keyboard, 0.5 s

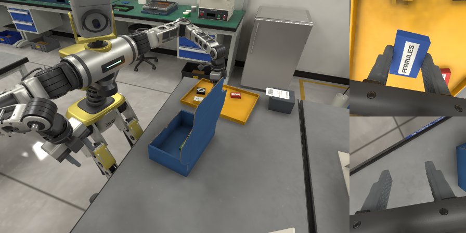R -275 514 436, 15 96 23, 54 -28 80, 50. L 228 620 973, 10 99 -4, 40 0 92, 41. Base. Camera 702, 0 64 77, 100 -1 0

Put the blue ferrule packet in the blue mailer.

L> a67 r48 s83 e4 x10
